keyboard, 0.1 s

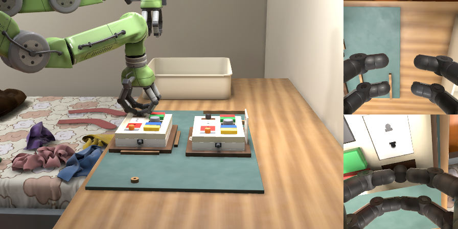R -96 364 1341, 5 98 17, -96 0 29, 10, tips 18 -13 131, 18 13 131, -18 5 130, -18 -6 129. L -66 170 1576, 0 100 0, 10 0 99, 26, tips 18 21 131, 18 -21 131, -18 -20 130, -18 21 131. Base. Camera 430, 0 27 96, 100 2 0

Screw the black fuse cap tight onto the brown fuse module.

R> d3 s2 e10 x10
